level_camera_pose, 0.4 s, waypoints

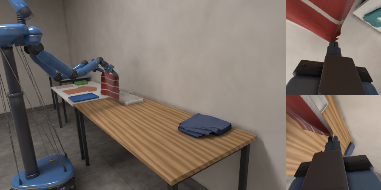R -281 291 2047, 70 71 7, 71 -70 7, 5. L -492 275 2358, 72 47 51, -66 23 72, 2. Base. Camera 628, -1 24 97, 100 5 0
R430573762570571507571430507005 L377569839572547551434523572002 B500500500

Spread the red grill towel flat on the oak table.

R430573762570571507571429507000 L377569839572547551434523572000
